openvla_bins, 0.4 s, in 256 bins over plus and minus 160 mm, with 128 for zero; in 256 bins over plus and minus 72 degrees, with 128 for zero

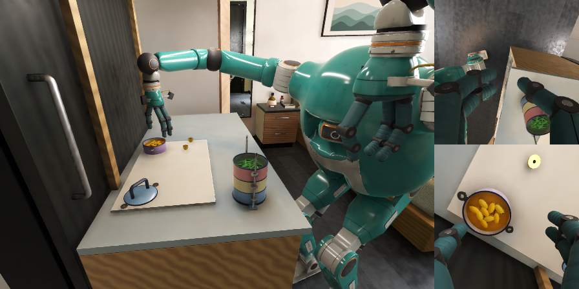R -228 -61 817, 3 92 40, 71 27 -66, 106, tips 0 -62 146, 12 61 147, -12 61 147. L 249 10 355, 3 92 40, -97 11 -20, 27, tips 0 23 146, 12 -21 147, -12 -21 147. Base. Camera 1077, -2 -91 -41

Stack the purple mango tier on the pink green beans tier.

109 135 149 128 115 123 216 128 128 128 128 128 128 128 128 128 128 128 128 128 128 128 56 128 128 128 128 128 128 128 128 128 128 128 128
